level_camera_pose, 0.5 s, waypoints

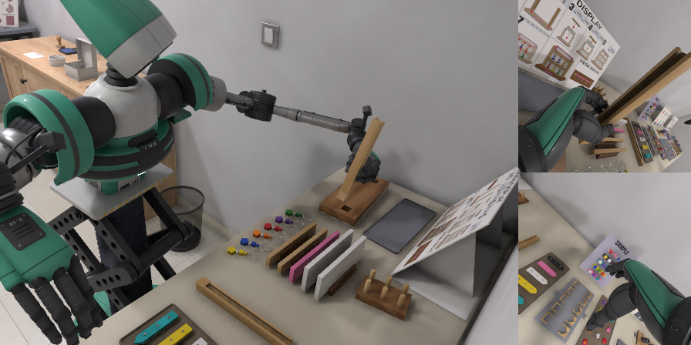R -229 422 348, 0 100 0, 85 0 -53, 96, tips 15 -12 123, 21 106 124, 4 106 125, -13 107 122, -28 104 102. L 302 552 934, -65 14 -75, -76 -18 63, 20, tips 15 -29 124, 24 -65 125, 6 -65 125, -10 -43 56, -22 -41 51. Base. Camera 738, 3 52 85, 100 -6 0
R443605337500600500585500447096t500500500i500500500m500500500r500500500l500500500 L576638484435514425424482563020t500500500i500500500m500500500r500500500l500500500 B500500500

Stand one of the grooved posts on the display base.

L578647493439518423422502562005t502475491i498513496m500511495
